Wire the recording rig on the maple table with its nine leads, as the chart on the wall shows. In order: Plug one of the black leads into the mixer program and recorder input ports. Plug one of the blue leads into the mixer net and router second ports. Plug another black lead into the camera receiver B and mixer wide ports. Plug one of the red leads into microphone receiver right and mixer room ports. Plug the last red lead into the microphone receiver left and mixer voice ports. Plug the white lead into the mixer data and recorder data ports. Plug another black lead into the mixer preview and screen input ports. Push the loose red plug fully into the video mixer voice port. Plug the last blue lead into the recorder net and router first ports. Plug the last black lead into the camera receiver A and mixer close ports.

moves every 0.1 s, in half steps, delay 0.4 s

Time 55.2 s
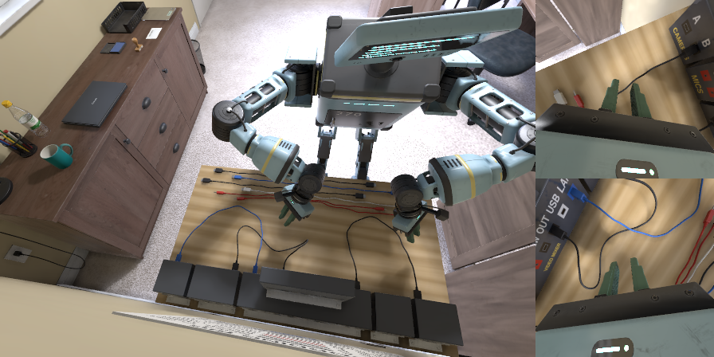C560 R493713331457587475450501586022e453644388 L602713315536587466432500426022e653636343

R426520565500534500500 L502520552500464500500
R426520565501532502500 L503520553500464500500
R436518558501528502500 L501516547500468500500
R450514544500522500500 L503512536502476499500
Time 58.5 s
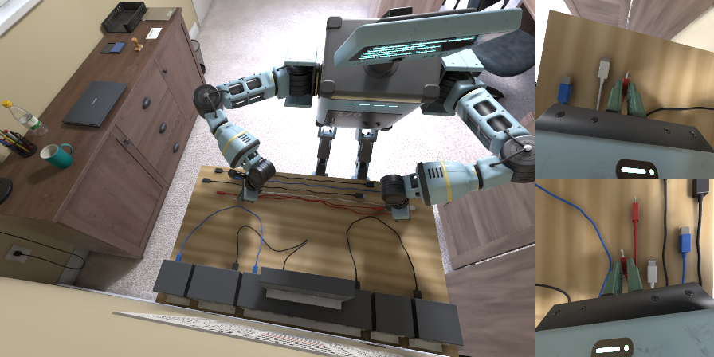C560 R454728360450587498497500600010e436652417 L609727337549587491481500402010e651645341

R562484437500466500500 L465482451500538500500
R563490438500466500500 L463488453498538501500
R563492441500466500500 L463492453498538501500
R563494441499466498500e536490452 L465494451500538500500
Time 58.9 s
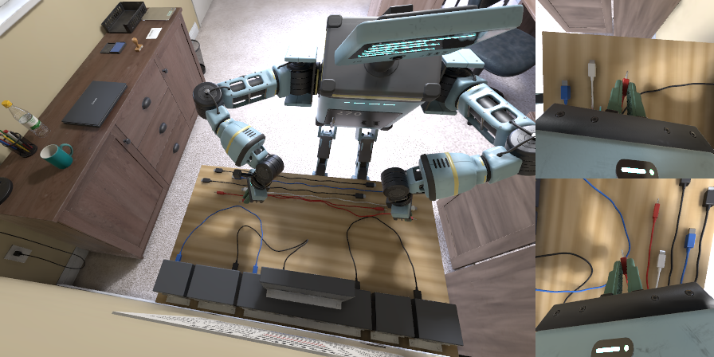C560 R465716349451587488476500597010e440646406 L603715328546587480459501409010e649638342

R563494438499466498500e536490455 L465496451500538500500
R563494438500466500500e535490457 L464496454498538501500
R563496441500468500500 L463496455498536501500
R565496440499468498500 L462496454501536502500
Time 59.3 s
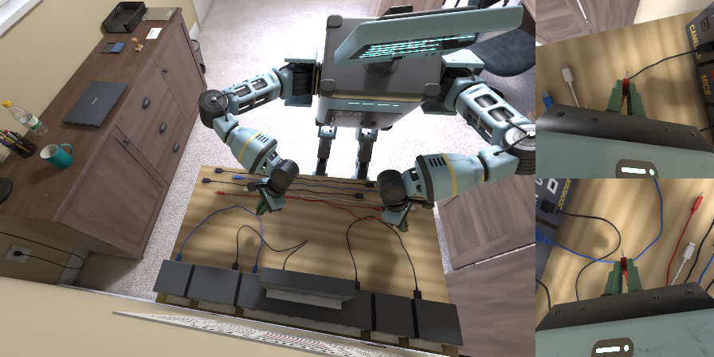C560 R477714336455587478454499589010e446644398 L596712319539587469437500422010e646637342

R565498440499466498500 L463498453501538502500
R563498441500466500500 L464498454500538500500
R563498441500466500500 L463498455500538500500
R561500442499466498500 L463500455500538500500
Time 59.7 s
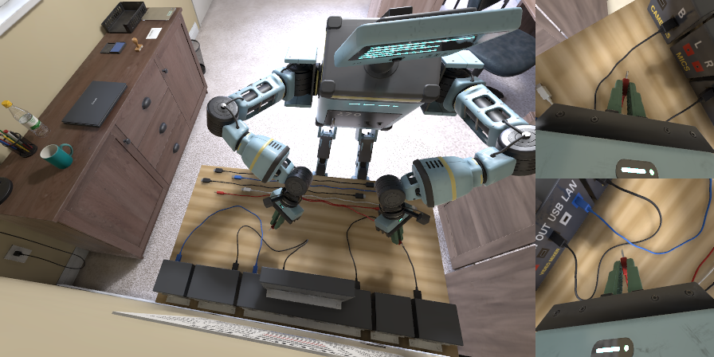C560 R491713323462587467433499575010e454642387 L588711308528587459418500443010e644637342

R557502443499468498500 L466504456498536501500e492504499
R554506445500468500500 L470508458498534501500
R548512448500470500500e537504476 L471512459501534502500
R536524452499472498500e528516481 L475524461501532502500
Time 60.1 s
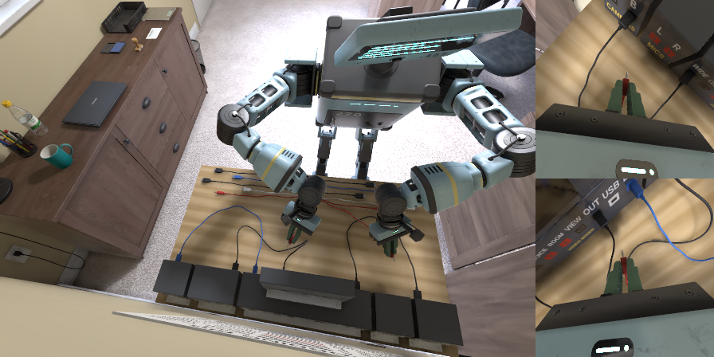C560 R505712309472587459416499555010e463643379 L579711298515587453405501470010e642639341

R526534455499474498500e524528482 L478534462500530500500
R516538465500478500500e517530486 L485538468500524500500
R511522471498484501500e514516492 L490522477498518501500
R505512486 L495512491
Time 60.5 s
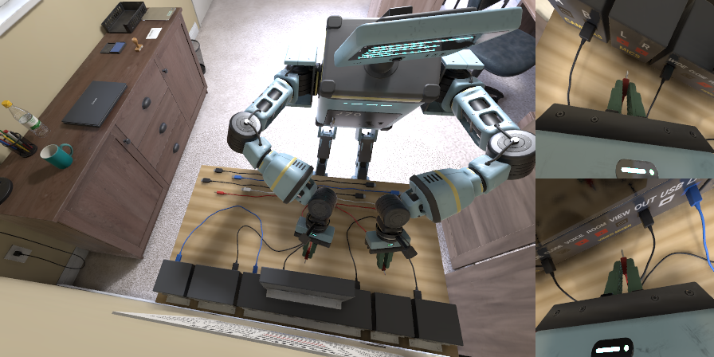C560 R517714297483587454406499533010e472645373 L572713289502587451400500496010e640641341

R502506499500498500500 L499506498
L500500500500500500500
hold
hold
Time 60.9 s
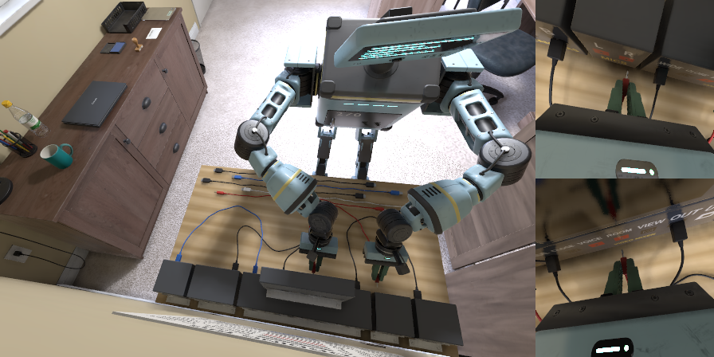C560 R521720289491587451401499517010e476650370 L568719282492587451401500515010e638647340

hold
hold
R499500498
hold
hold
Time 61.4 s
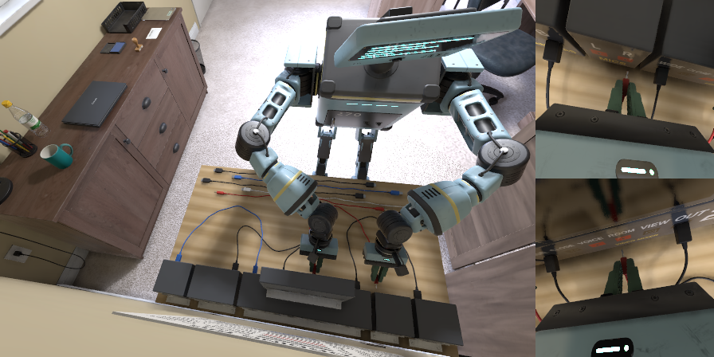C560 R521721288491587451401499516010e476650369 L568720281492587451401500516010e638648340

hold
R494498492499498498500 L506500488
R488496484 L511500479500502500500
R489498483499498498500 L508500481
R496500485 L502500486
R497500487 L497500487
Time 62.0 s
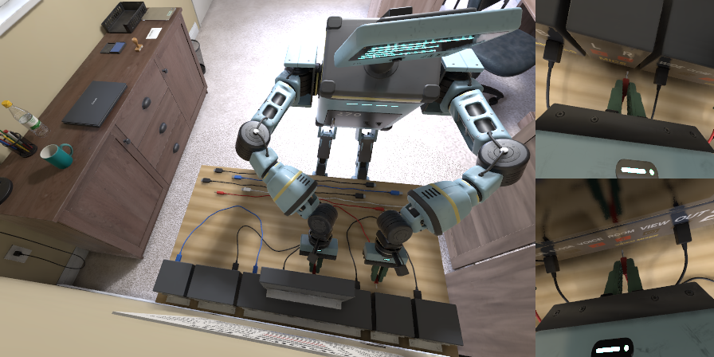C560 R521721288492587451401499516010e476650370 L568720281492587451401500516010e638648340

R498500484 L496500485
R496500482 L496498482
R498498478 L497500480
R498498474 L496500475
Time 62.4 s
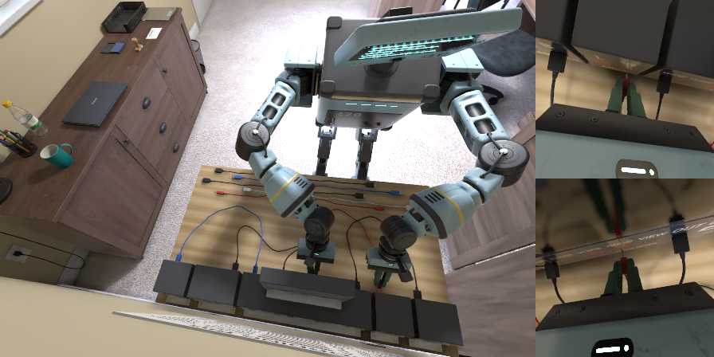C560 R519721284493587450401501515010e476651369 L569720277492587452401500517010e638649340

R498498474 L496500475
R498500474 L496500475
R499500483 L496500482496500501500
R501498494 L499500496
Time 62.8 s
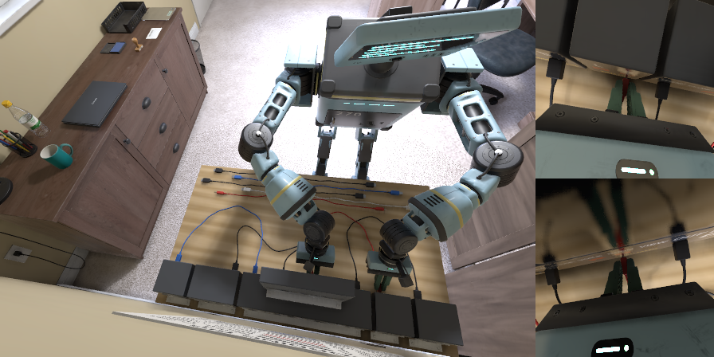C560 R519721282493587452401500515010e479652368 L569720274492588452401500517010e635650340

R502498503 L501500504
R502498506 L501500507
hold
hold
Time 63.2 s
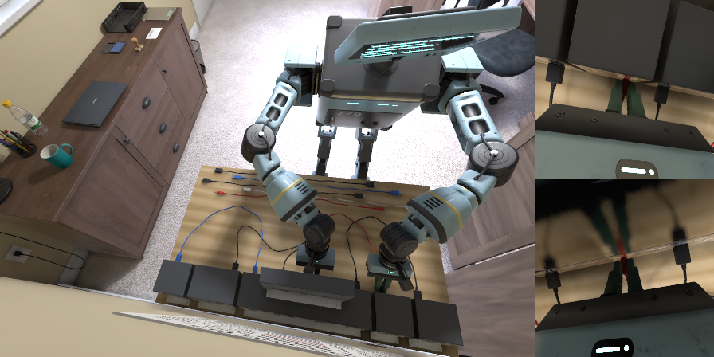C560 R518721281493587452401500515010e479652368 L569720273492588452401500516010e635651340

R502498503500500500512 L501500504502500499512
hold
L501498504
hold
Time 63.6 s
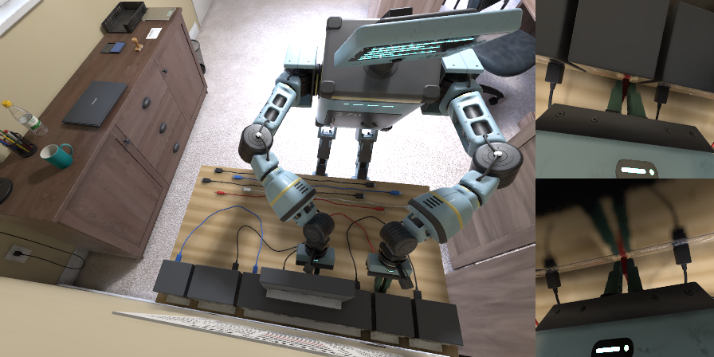C560 R518721281493587450401500515010e478652368 L569720273492587451401500516010e636650340

R498498501 L501498502
R501482512 L502482509
R500464526500502500500 L504462522498498501500
R479456544500512500500 L506456541498488501500
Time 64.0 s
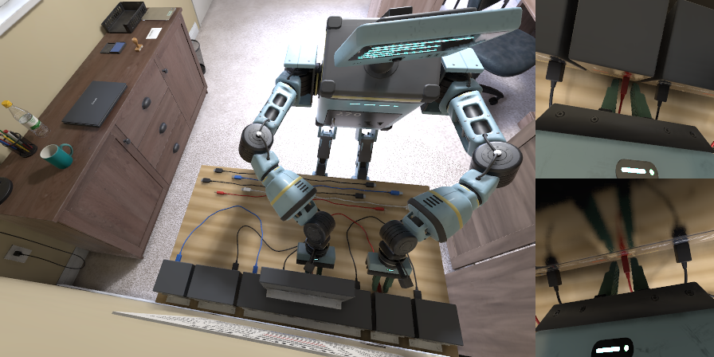C560 R519721281493586450401500515022e478652368 L569720274492587451401500516022e636650340

R457462562500524500500 L509462554500476500500
R439476568501532502500 L511476557500468500500
R433488567501534502500e451476535 L510488555500464500500
R431496564502536499500 L511496553502464499500
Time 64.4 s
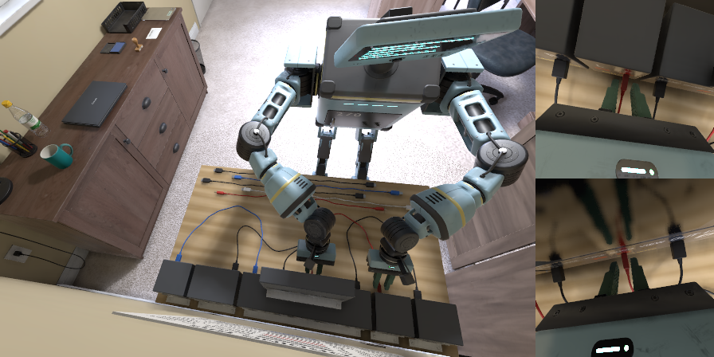C560 R518716285492586450401500517022e473647371 L570714278493587451401500515022e639645340

R431498564502538499500 L511498553502464499500
R431500564501538502500 L511498553500462500500e482484504
R432498563500536500500 L511498553500462500500
R431500564502536499500 L511500553500464500500
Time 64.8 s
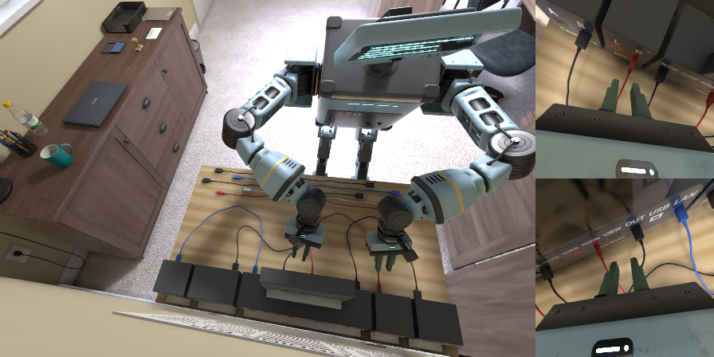C560 R505710300480586453408500539022e462642380 L572710290505587450400500490022e639639341

R431504564503536500500 L509502551500464500500
R432506563501536502500 L509506551500464500500
R432508563500536500500e468502543 L509508554502464499500
R432510563500536500500e469504545 L510510555502464499500
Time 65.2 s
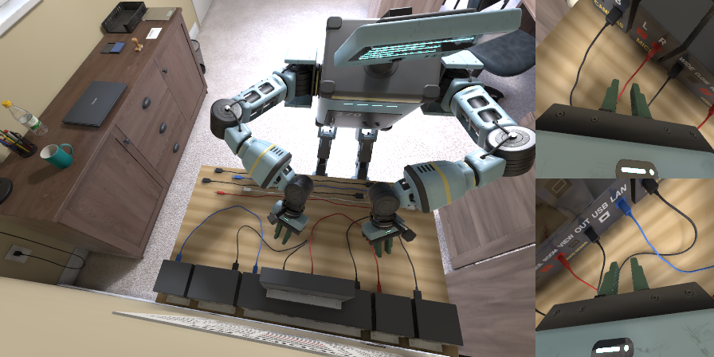C560 R490710314469586461423501563022e453642389 L575709302518587454407500463022e636637342

R434512564500536500500e470510546 L509512554500464500500
R435518566503536500500e468514550 L510516555500464500500
R434516564500536500500e474514548 L509514554500464500500
R434520564500536500500 L509516554500464500500
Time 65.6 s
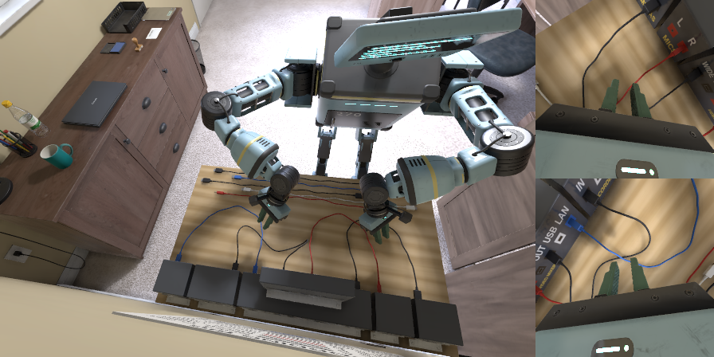C560 R475711328459587471443501582022e445643399 L577710314530587461421500439022e632637342

R434522564501536502500 L507520555502464499500
R436522565503536500500 L507520555502464499500
R436522565502536499500 L510520555500464500500
R436522565500536500500 L509518557500464500500
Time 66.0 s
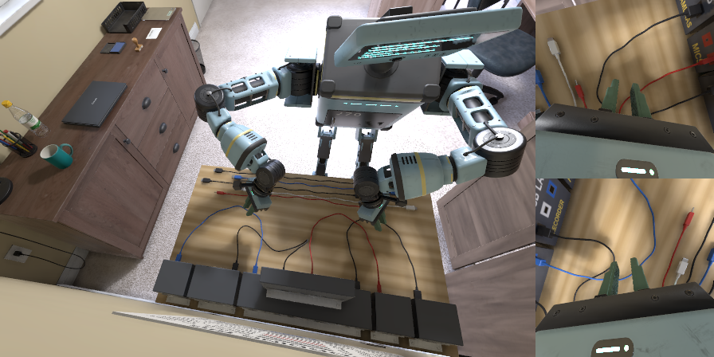C560 R462714341454587482465501594022e440645408 L579713324539587469438500421022e630639342

R438520563500534500500 L506518554500464500500e492514499
R450516549500528500500 L505516542500470500500e494510499
R464512535500520500500 L503512530502480499500e497506500
R484506518501510502500 L502506516502490499500
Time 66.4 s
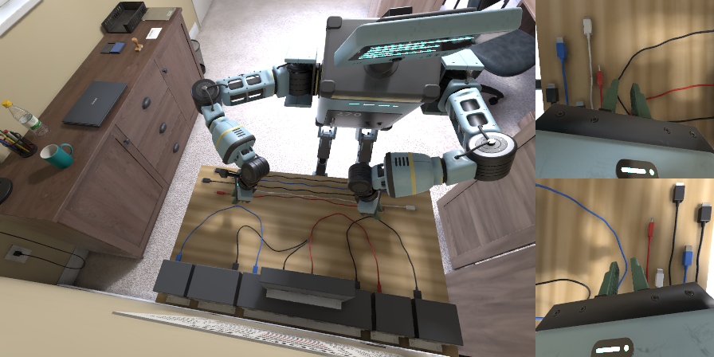C560 R448719356451587496492500600022e435650420 L581718336546587481462500407022e628642341

R495502506
R500500500
hold
hold
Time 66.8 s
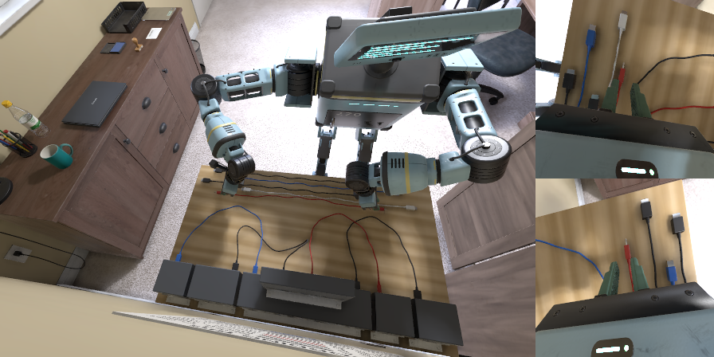C560 R436723367451587506513500599022e432653431 L583721346549587492484500401022e627645341

hold
R491508502500502500500 L510508500498500501494
R481518502500504500500 L519518498
R475526504500506500500 L523526497
R475528504 L523528497500502500500
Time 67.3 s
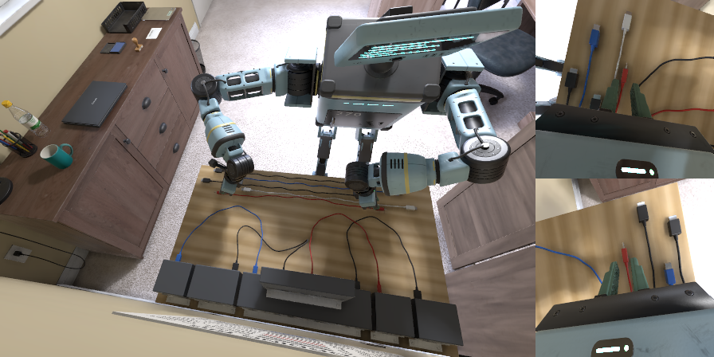C560 R436723368451587507515500599022e432653431 L583721347550586493485500401022e626645341

R482526504500502500500 L519526498
R491522502 L510522500
R496518501 L506520501
R497514500 L502514499
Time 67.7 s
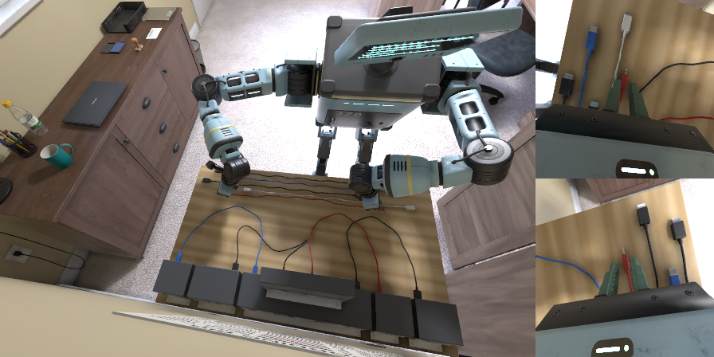C560 R432727368451587509518500598022e432654431 L587726346549587492485500401016e629647341

R500508500 L502506499
R500502500 L500502500
hold
R500500500500500500478 L500502500500500500484
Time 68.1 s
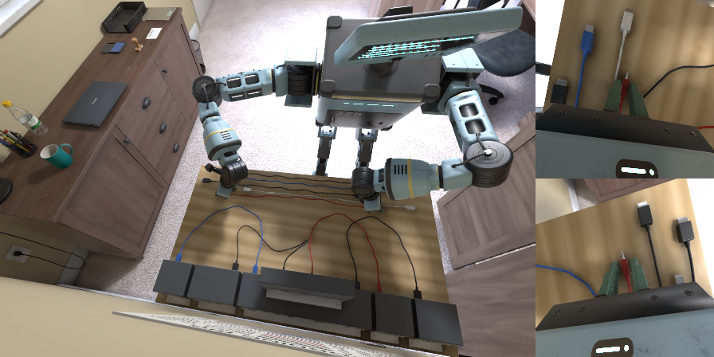C560 R430732369451587509518500598022e432655431 L589730346549587492484500401016e631649340

hold
hold
hold
hold
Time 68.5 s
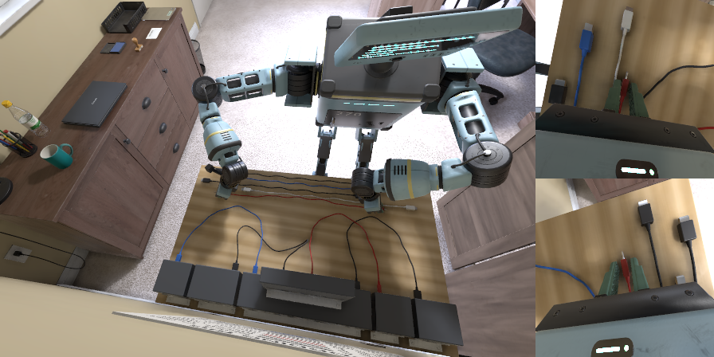C560 R430732369451587509518500598012e432655431 L589731346549587492484500401011e631650340

hold
R508484494500498500500 L501486494500502500500
R515466486500494500500 L499468488500506500500
R524448479500488500500e499482496 L498448481500512500500
R535438473500484500500e503478488 L498438478500516500500
R547446463500480500500e505480474 L498446471500520500500
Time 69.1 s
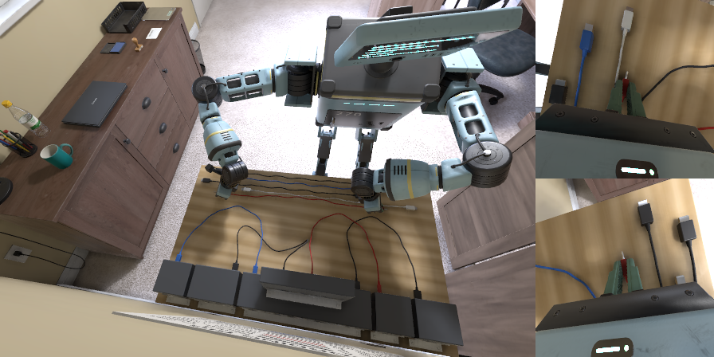C560 R430731368451587509518500598010e432655431 L589730346549587492484500401010e631649340

R558464455500476500500e510482457 L496462462500524500500
R568476447500472500500e515480448 L497476457500526500500
R574480442500470500500 L496480452500530500500
R580486440500466497500 L496486452500532500500
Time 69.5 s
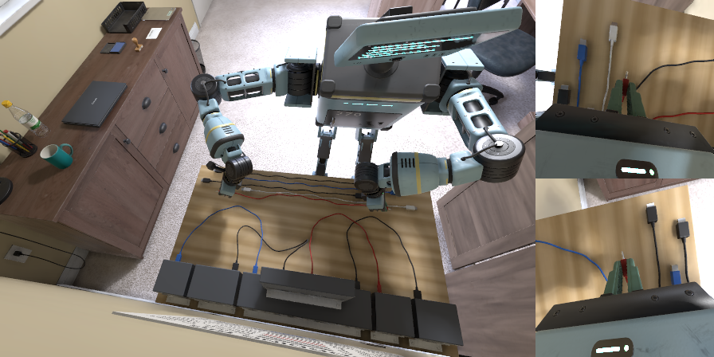C560 R438719362450587503506500600010e433651428 L588718341548587486472500404010e633641341

R583490438500466497500 L495488451498534501500
R583492438500466500500 L494490449500534500500
R586494438500466500500e537484431 L494494449500534500500
R585496437499464498500e539482437 L495496451500534500500
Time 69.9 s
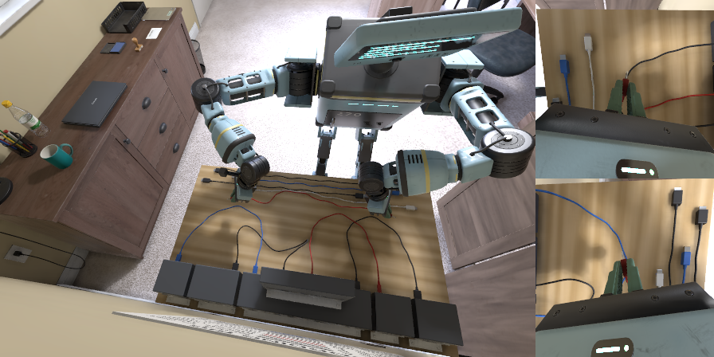C560 R454715350451587491482500598010e437647415 L588713331543587476451500413010e636638342

R585494437499464498500 L495496451498534501500
R586496438500466500500 L495496451498534501500
R586494438500466500500 L494494449500532500500
R586496438499466498500 L493496452500532500500
